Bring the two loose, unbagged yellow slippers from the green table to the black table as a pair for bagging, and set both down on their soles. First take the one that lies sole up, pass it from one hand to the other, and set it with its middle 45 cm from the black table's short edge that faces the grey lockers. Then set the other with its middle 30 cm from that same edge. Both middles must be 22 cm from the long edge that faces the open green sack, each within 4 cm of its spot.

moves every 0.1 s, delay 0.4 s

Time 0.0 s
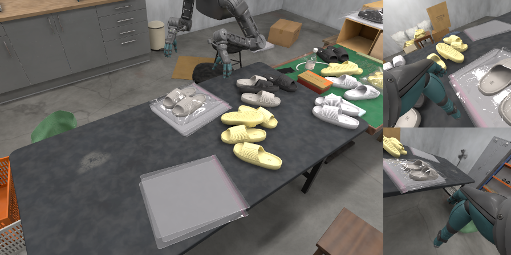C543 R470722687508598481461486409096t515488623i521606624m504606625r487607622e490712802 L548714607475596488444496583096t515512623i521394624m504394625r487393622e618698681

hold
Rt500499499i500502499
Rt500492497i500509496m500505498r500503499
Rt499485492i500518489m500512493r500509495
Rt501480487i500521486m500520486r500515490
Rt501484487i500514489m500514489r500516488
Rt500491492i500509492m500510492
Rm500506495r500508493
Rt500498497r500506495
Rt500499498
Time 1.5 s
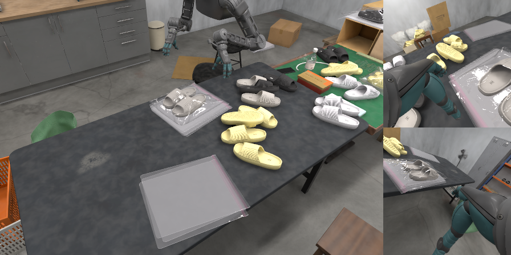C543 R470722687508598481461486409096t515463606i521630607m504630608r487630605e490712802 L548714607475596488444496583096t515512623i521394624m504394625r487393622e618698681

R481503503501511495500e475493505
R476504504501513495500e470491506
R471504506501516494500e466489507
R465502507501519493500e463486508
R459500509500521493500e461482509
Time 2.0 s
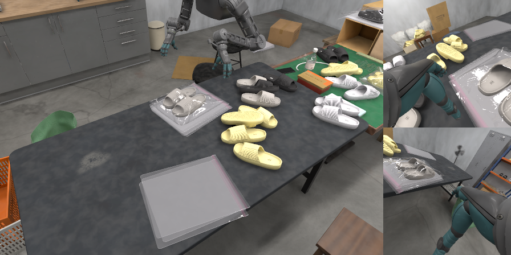C543 R466723688511598481454488412096t515463606i521630607m504630608r487631604e485711803 L548714607475596488444496583096t515512623i521394624m504394625r487393622e618698681

R453498511499524494500e460479511
R447495514497526494500e460475513
R442491516496528494500e461472513
R438486519494530495500e464469514
R436482522493531496500e466467515
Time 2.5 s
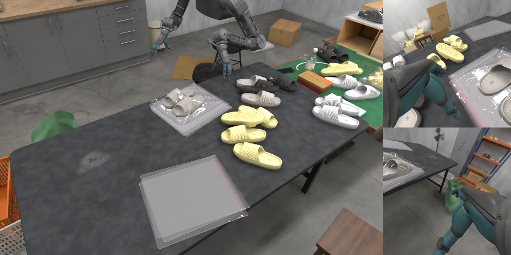C543 R450724691516596479429496430096t515464606i521630607m504630608r487631604e467705806 L548714607475596488444496583096t515512623i521394624m504394625r487393622e618698681

R434478525491532497500e470466515
R435475527490532498500e474466515
R437471529489531500500e478466516
R441469530488529501500e481467516
R446468531487527501500e485468516
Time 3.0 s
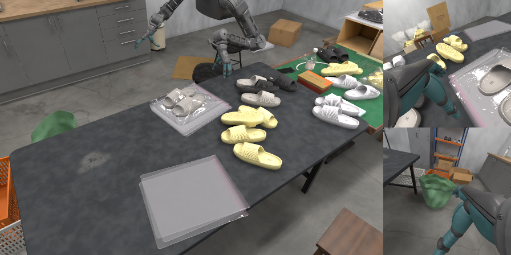C543 R419719699511593464403501474096t515464606i521630607m504630608r487631604e447690813 L548714607475596488444496583096t515512623i521394624m504394625r487393622e618698681

R452468530487524501500e489472514
R459470528488522502500e493477512
R466474526490519502500e495480510
R473478522492515502500e496483509
R480484516494510502500e497487507
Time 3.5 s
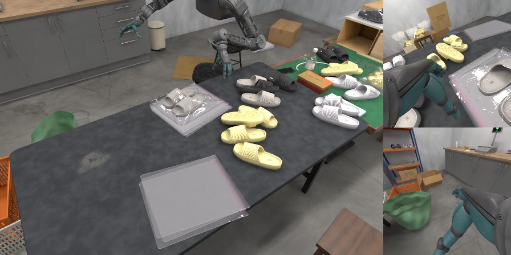C543 R383702714485581444405504532096t515464606i521630607m504630608r487631604e435670823 L548714607475596488444496583096t515512623i521394624m504394625r487393622e618698681

R488490510496507501500
R495495505
R499499501499501500500
hold
hold
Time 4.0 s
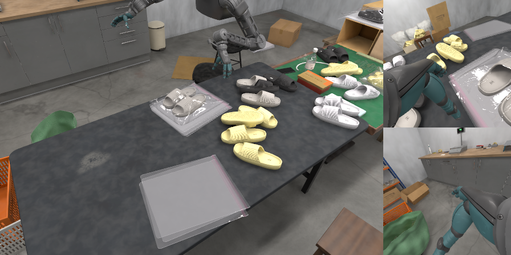C543 R368690725467572439416508554096t515464606i521630607m504630608r487631604e433662827 L548714607475596488444496583096t515512623i521394624m504394625r487393622e618698681

L477497503497503499500
L455495507494507498500
R499499500 L442493509492509497500
L442493510492509497500
L443493510492509497500e463507467
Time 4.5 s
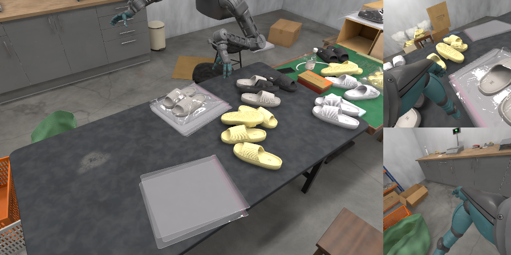C543 R367689726465571439418509557096t515464606i521630607m504630608r487631604e433662827 L548714607475596488444496583096t515512623i521394624m504394625r487393622e618698681

L443492510492509498500e460506470
L443492510492510498500
L443492511492510497500
L443492512492510497500
L443491512492510498500e453505495
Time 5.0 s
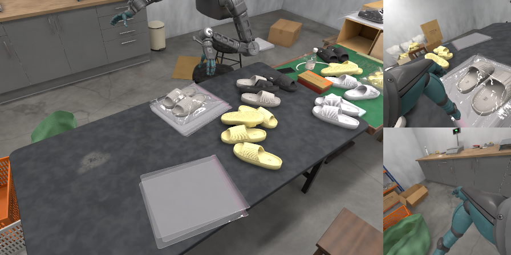C543 R367689726465571439418509557096t515464606i521630607m504630608r487631604e433662827 L521711611478595479456510589096t515512623i521394624m504394625r487393622e603702664

L444491512492510498500
L444491513491510497500
L444490513491511497500
L444489513491511497500
L445489513491511498500
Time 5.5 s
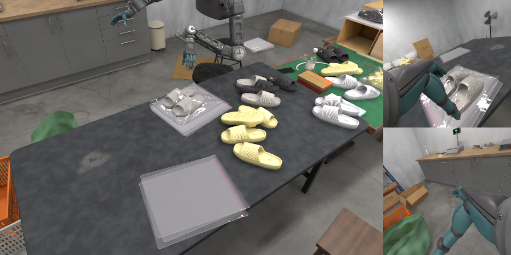C543 R367689726465571439418509557096t515464606i521630607m504630608r487631604e433662827 L491706616479592468473526593096t515512623i521394624m504394625r487393622e579705655

L445489514491511498500
L445488514491511497500e460488499
L445487514491511497500e461485499
L446486514491511497500e462484501
L446486516491512497500
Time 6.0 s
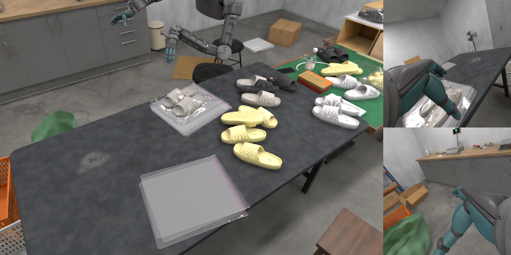C543 R367689726465571439418509557096t515464606i521630607m504630608r487631604e433662827 L462700622477587457493542590096t515512623i521394624m504394625r487393622e555703654

L447486517490512497500
L447485517490512497500
L449485516490512497500
L452485516491512497500
L457486515492510497500
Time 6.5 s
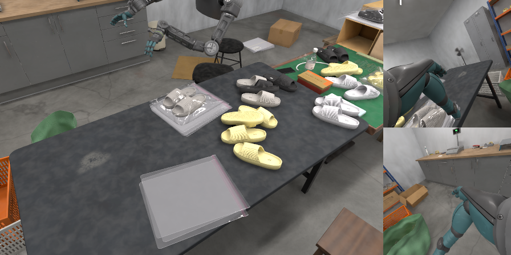C543 R367689726465571439418509557096t515464606i521630607m504630608r487631604e433662827 L430692630473580447515558580096t515512623i521394624m504394625r487393622e531694655

L465488513493509498500e478482505
L479493507
L493498502499502500500
hold
hold
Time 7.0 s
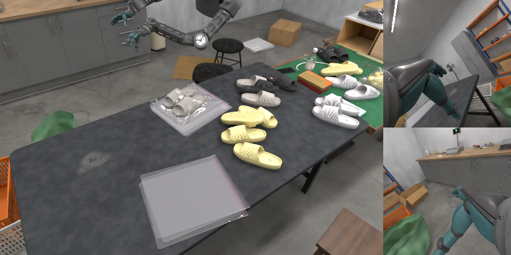C543 R367689726465571439418509557096t515464606i521630607m504630608r487631604e433662827 L407685637467573440532568566096t515512623i521394624m504394625r487393622e518686659

B499500501
B495500508
B486500521
B476500537
B466501552
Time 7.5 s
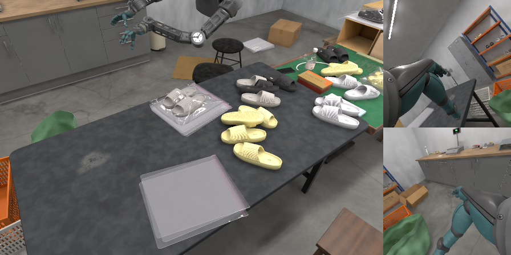C543 R367689726465571439418509557096t515464606i521630607m504630608r487631604e433662827 L401683639465571439535570561096t515512623i521394624m504394625r487393622e515683659

B459502563
B454504571
B451507574
L501500500 B452510574
B456512570
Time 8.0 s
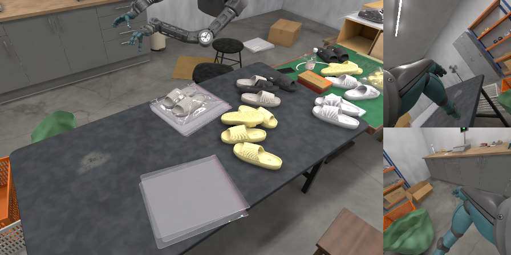C543 R377689714471571435413509549096t515464606i521630607m504630608r487631604e434662821 L419683630471571436529570565096t515512623i521394624m504394625r487393622e531683662

B461512563
B469511551
B478510538
B488507522
B494503511
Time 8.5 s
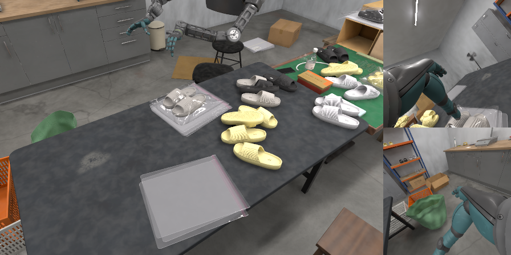C543 R414689684489571430403509524096t515464606i521630607m504630608r487631604e440662802 L477683614488571431512570570096t515512623i521394624m504394625r487393622e575683673

B493503512
B486507525
B476513541
B468518555
B463522566
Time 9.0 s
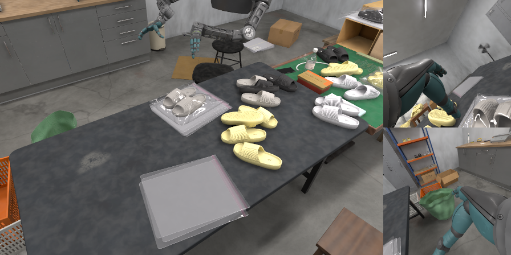C543 R435689671497571429401509512096t515464606i521630607m504630608r487631604e446662792 L506683610497571430503570571096t515512623i521394624m504394625r487393622e596683681

B460526572
B460529575
B463531573
B468531568
B473528560
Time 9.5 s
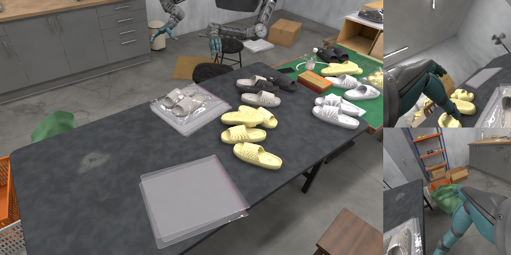C543 R463689658509571430400509497096t515464606i521630607m504630608r487631604e457662779 L543683608508571430492570571096t515512623i521394624m504394625r487393622e622683692

B479523548
B487516534
B494508517
B497504509
B495508515
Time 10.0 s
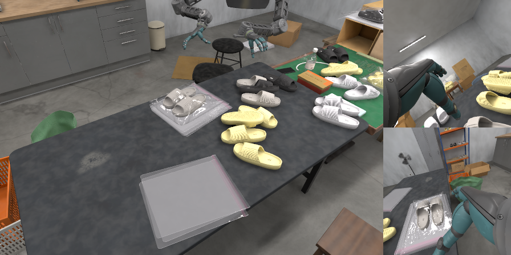C543 R519689643526571434404509472096t515464606i521630607m504630608r487631604e481662758 L608683615525571434474570566096t515512623i521394624m504394625r487393622e663683716

B489516530
L505501501500500499500 B483524546
B479532559
B477538568
B477543573
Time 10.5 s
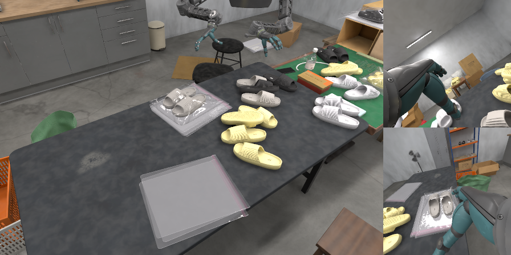C543 R535688640531571436407508464096t515464606i521630607m504630608r487631604e490662752 L627683619530571436469570564096t515512623i521394624m504394625r487393622e675683724

B479545574
L501500500 B482544572
B486540566
B490535557
B494528545
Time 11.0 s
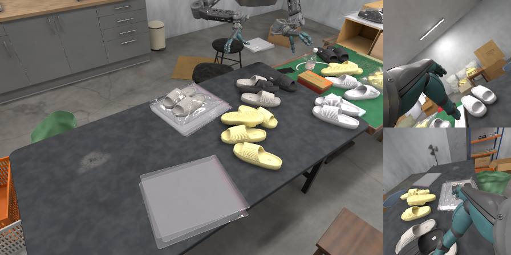C543 R588689637544571444417509445096t515464606i521630607m504630608r487631604e520662737 L682683636543571444457571556096t515512623i521394624m504394625r487393622e706683749

B497519530
B498509515
B499505509
B499510518
B497521534
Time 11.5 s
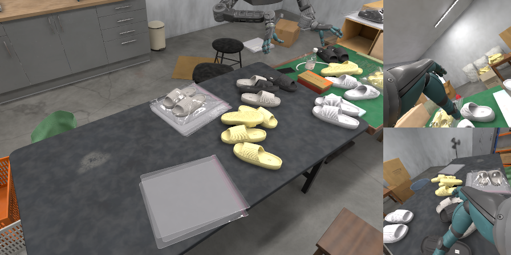C543 R646689643555571456431509428096t515464606i521630607m504630608r487631604e556662724 L738683663555571455445571545096t515512623i521394624m504394625r487393622e735683778

B496532549
B497540561
B498546569
B500549574
B502549575
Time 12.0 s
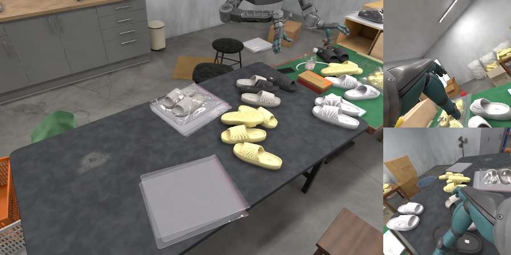C543 R663688645558571460436508423096t515464606i521630607m504630608r487631604e569662721 L753683672558571459442571541096t515512623i521394624m504394625r487393622e743683788

B505546572
B507541564
B507534554
B506525541
B505515526
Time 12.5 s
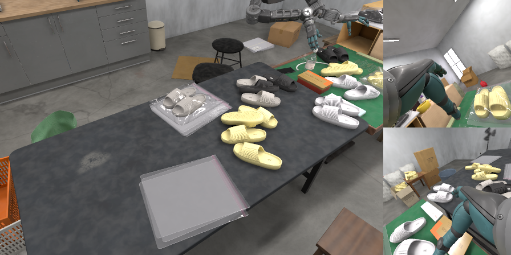C543 R727689666566571475457509410096t515464606i521630607m504630608r487631604e616662716 L808683714566571475434571525096t515512623i521394624m504394625r487393622e769683823

hold
hold
hold
hold
hold
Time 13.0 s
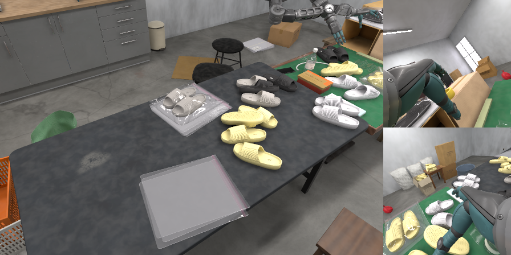C543 R771689688570571488474509404096t515464606i521630607m504630608r487631604e653662716 L842683749569571487430571513096t515512623i521394624m504394625r487393622e784683849

hold
hold
hold
hold
R503516499t500505505i500490507m500493506r500493506 Lt500494501i500506501m500507500r500507500
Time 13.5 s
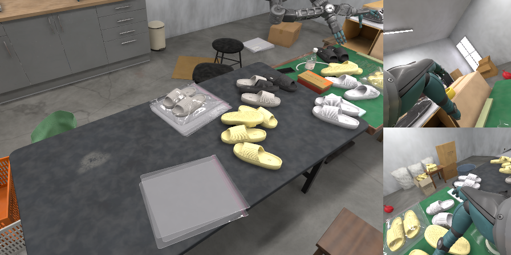C543 R771689687570571488474509404096t515464606i521630607m504630608r487631604e653662716 L841683749570571487430571513096t515512623i521394624m504394625r487393622e784683849

R506533499t500512510i500487510m500488510r500488510 Lt500489501i500512501m500512500r500512500
R509546499i500493505m500489509r500489509 Lt500487501i500514501m500512500r500512500
R510549499t500508506i500495504m500494504r500495504 Lt500488500i500511500m500512500r500512500
R510552498t500501501i500498501m500499499r500497502e512518508 Lt500488500i500511500m500512500r500512500
R509552498t500504502i500492504m500497500r500499501e513517508 Lt500496500i500501500m500501500r500506500
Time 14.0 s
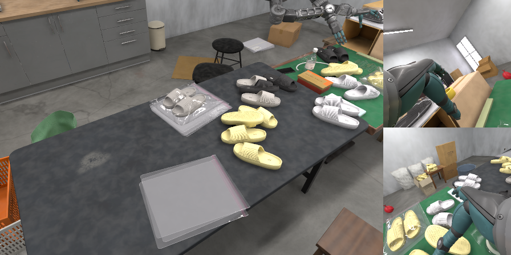C543 R771691687570571488474509404096t515465607i521628609m504629610r487629606e653663716 L841683749569571487430571513096t515510624i521396625m504396625r488395622e784683849

R509549498t500498499i500499501m500499501e514517509 Lt500485500i500508500m500504500r500505500
R509545499t500501500 Lt500495500i500503500m500502500
R508538499t500505502i500497501m500499501 Lt501484498i500510499m500507499
R505531499t500517506i500490504m500494502 Lt500504500i500499500m500503500
R502518499t500499500i500501499m500501500 Li500498500
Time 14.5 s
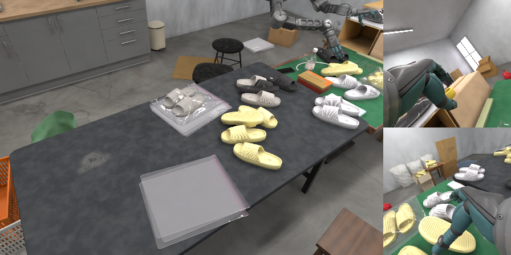C543 R776716686570571488474509404096t515476617i521616617m504618617r487618615e659672720 L841683749570571487430571513063t515492624i521415626m504414625r488414622e784683849

R501506499
Rm500503499
Rt500496498
Ri500501500
hold
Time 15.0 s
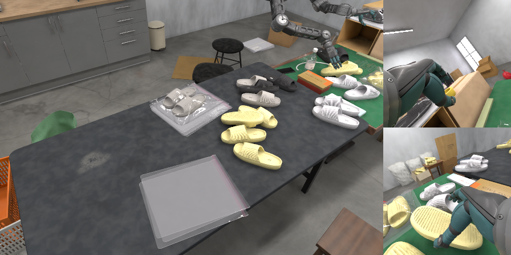C543 R779734686570571488474509404096t515486620i521610620m504614620r487618615e664680725 L841683749570571487430571513052t515486624i521419626m504418625r488417622e784683849

R502505499t500505503i500496503m500495503r500494504
R505514499i500495503
R507522499i500494503m500495503r500494503
R509525499i500495503m500496503r500493503e515507506
R508525498m500496503
R508521497t500503502i500496503m500495503r500496502
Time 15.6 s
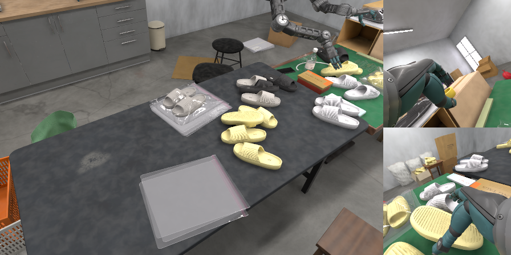C543 R780735685570571488474509404096t515478617i521616618m504616619r487617616e665680725 L841683749569571487430571513056t515489625i521418625m504418625r488417622e784683849

R506519498t500505503i500495503m500494502r500496501
R505515499499500501500i500495502m500494500r500494500
R503510500t500507503i500495502m500495500
R502504500500500500500i500495501m500495500r500495500
Rt500501500i500501499m500495500r500494500
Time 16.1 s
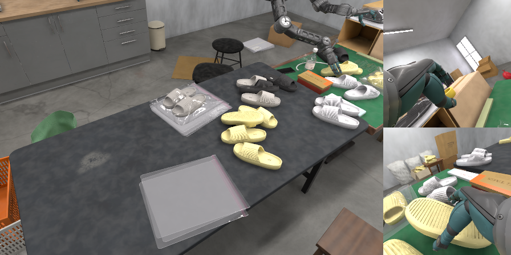C543 R784747684570571488474509404096t515483620i521609623m504608625r488607621e672684729 L841683749570571487430571513056t515489625i521418625m504418625r488417622e784683849

R499501499m500495500r500494500
Rm500495500r500494500
Rm500495500r500494500
Rm500495500r500494500
Rt499506502i500498501m499500500r500499500
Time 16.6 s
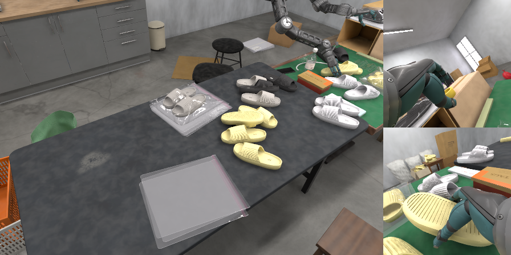C543 R786751684569571488474508404096t515487623i521601625m504599625r488598621e675686731 L841683749569571487430571513056t515489625i521418625m504418625r488417622e784683849

Rt499511503i500493502m500499500r500501500
Rt500515504i500490502m500498500
Rt500516503i500490502m500495500r500497500
Rt500514503i500494501m500494500r500495501
hold
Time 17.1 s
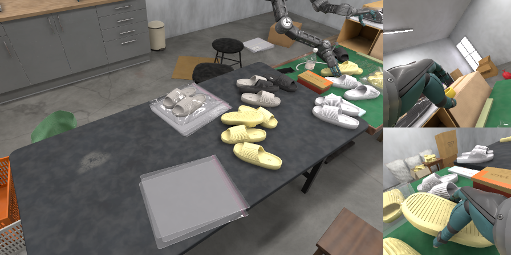C543 R785751684569571487474508404095t516488623i521603625m504594625r488591621e675686731 L841683749569571487430571513056t515489625i521418625m504418625r488417622e784683849

Rt499511502i500494501r500497500
Rt498511502
hold
R500497501 L500500501499500501500
R502482503502501500500t498510502i500495501m501495500r500497500 L499501510495499504500
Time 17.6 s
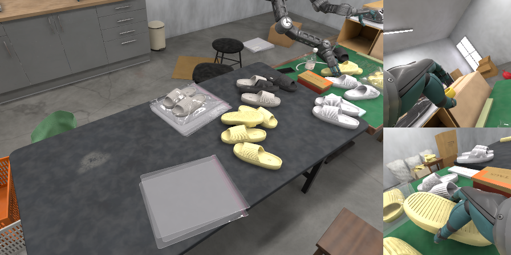C543 R785751684569571488474508404085t517495625i521596626m504593625r488591622e675686731 L841683749569571487430571513056t515489625i521418625m504418625r488417622e784683849

R505464506504501500500e494488489 L499501519490498508500
R509451511507502501500e496483486 L499502524488498510500
R511448516511503501500t501509501m500495500e501484488 L499502523487497510500
R514448522515504501500e508486491 L499503523488497510500
R516452527517504502500e514488494 L499502523488498510500e503509521
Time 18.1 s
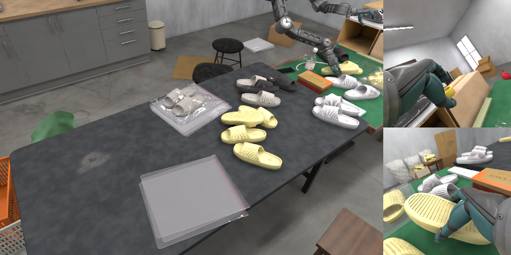C543 R786744685569571489473511404082t515497625i521595627m504592625r487590621e673684729 L841683752565574483426567507056t515489625i521418625m504418625r488417622e784686852

R518460530518504502500t501508501i500495500m500495500e521491498 L500502523487498510500e509506524
R520467531519505502500r500497500e525493501 L500503523487497510500e509504525
R519473531520505502500 L499503523488497511500e504506523
R518477530520505501500t500508501m500495500r500497500 L498503522488498511500
R518482530520505501500i500496500 L498504521488498510500
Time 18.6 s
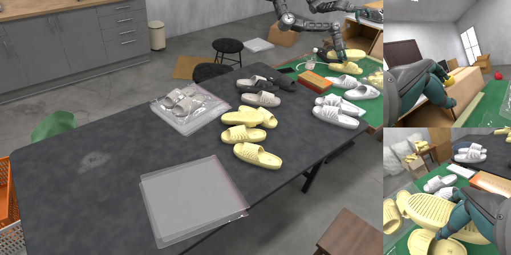C543 R792722696567574501467531411078t515499626i521593627m504591626r487589621e676678725 L840684763554579469416554492056t515489625i521418625m504418625r488417622e784691861

R518486530520505502500 L498505521487497510500
R519488530519505502500t500508500 L499504521487497510500
R519490530519505502500t500509500m500495499 L499504521488498510500
R518493530520505502500i500496500r500497500 L499505520488498510500
R517494530520505502500t499509500i500495500m500494499r500495500 L499506520488497510500e491509519
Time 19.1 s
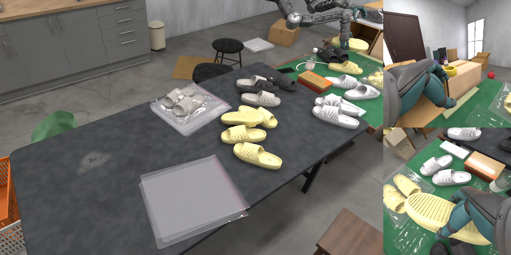C543 R801709713566572521458558430076t516500626i521592626m504589626r487587621e689675727 L838686774540578453408534478056t515489625i521418625m504418625r488417622e784695873

R517496530519505502500 L499506519487497510500
R518496530519505501500t499510500i500494500m501493500 L499506518487498510500
R518498531519505501500e519497513 L498506517488498511500
R518500530519505502500t499512500i500494500r501496500 L498507516488498511500
R518501530519505502500 L499507514487498510500
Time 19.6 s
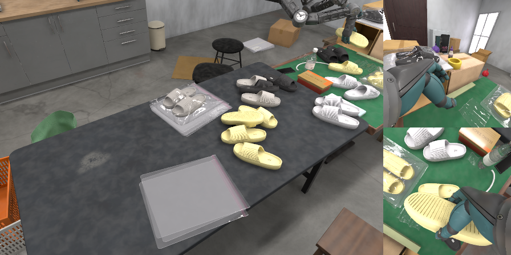C543 R810705730565564540450576459074t516501625i521591626m504588625r487586622e703675734 L837689784529572437406510468056t515489625i521418625m504418625r488417622e779701883

R517502531519505502500t499513500i500494500m500493499r500496500 L499508514487497510500
R517502532519506501500 L498510511488497510500
R517503531519506501500 L498511507488498510500e485506510
R516504529518505502500 L499513501488498510500e487505506
R516504528518504502500 L500514496489498509500
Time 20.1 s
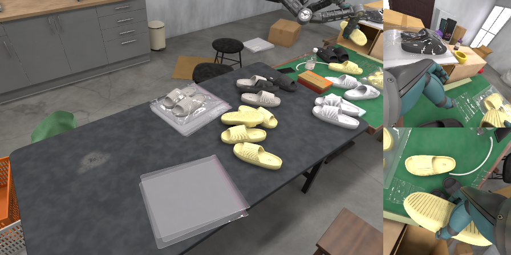C543 R820704746568551553445583492072t517501624i521589626m504587626r488584622e713673742 L836691791519560422407485466056t515489625i521418625m504418625r488417622e771706891

R516504527517504501500 L500514487492499506500
R514504525515504501500e509495510 L500512482496499504500
R509503515510503501500e505495504 L500508486
R503500504e501498500 L500503494499500500500
R500500500t497512501m500495500r501496500e499500499
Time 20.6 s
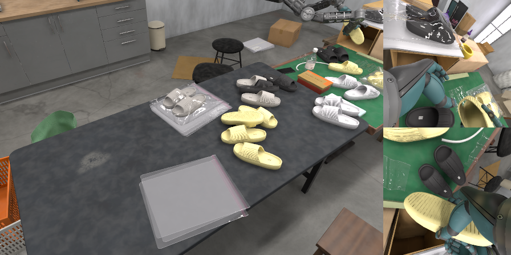C543 R828705762571534561442578524071t517501624i521588626m504586625r487584622e721673752 L835697792513545412413462468056t515489625i521418625m504418625r488417622e763709895

Rt497515500i500493500m500493500 L500500501500500500500
hold
hold
hold
hold
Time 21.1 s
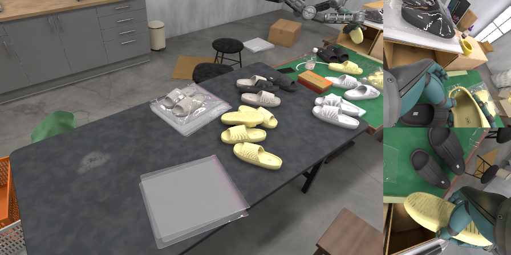C543 R831706768573527563442574535070t516502624i521588626m504586625r488583622e724672755 L835700788513543410414459469056t515489625i521418625m504418625r488417622e762710892

L503506493500501501500t500495500i500505500m500505500r500505500
L506511486500502503500
L508514482499502503500t500495500i500505500m500505500r500505500e513494494
Rt500514500 L509514482499502503500t500496500i500505500m500505500r500505500e519492498
L510515485t500496500i500505500m500505500r500505500e516493497
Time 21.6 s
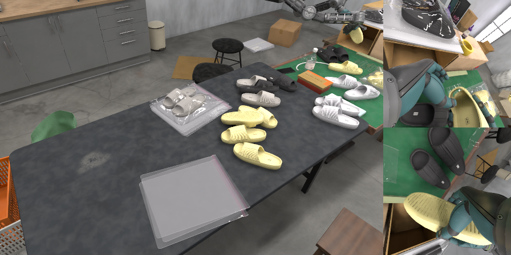C543 R831706768573527563442574535069t516502624i521587626m504585626r488583622e724672754 L835700788513543411414459468055t515488625i521418625m504418625r488417622e762710891

L509513488500501502500t500496500i500505500m500505500r500505500
L507510490t500495500i500505500m500505500r500505500
L507508493t500495500i500506500m500505500r500505500
L505504496t500495500i500506500m500505500r500505500
Lt500495500i500506500m500505500r500505500
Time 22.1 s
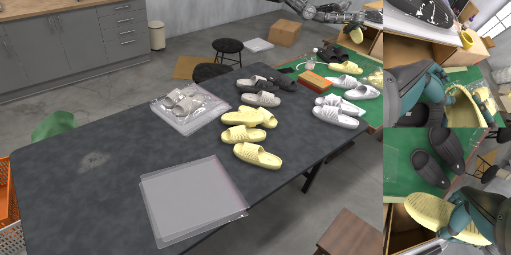C543 R831706768573527563443574535068t516503624i521587626m504585626r488583622e724671755 L840708779507543410416454472038t515481625i521428626m504428625r488427622e769707888

Lt500495500i500506500m500505500r500505500
Lt500494500i500506500m500505500r500505500
Lt500499500i500506500m500505500r500505500
Li500506500m500505500r500505500
Li500506500m500505500r500505500
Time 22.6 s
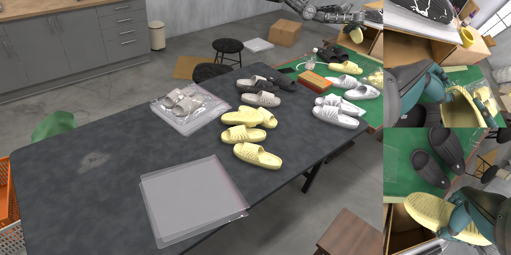C543 R831706768573527563442574535068t516503624i521587626m504585626r488583622e724671754 L842710776507543410416454472024t515474625i521436626m504435625r488434622e769706886

Li500506500m500505500r500505500
Li500506500m500505500r500505500
Li500502499m500506499r500505500
Lt500493498i500505498m500501499r500508500
Lt501486497i499506498m500501499
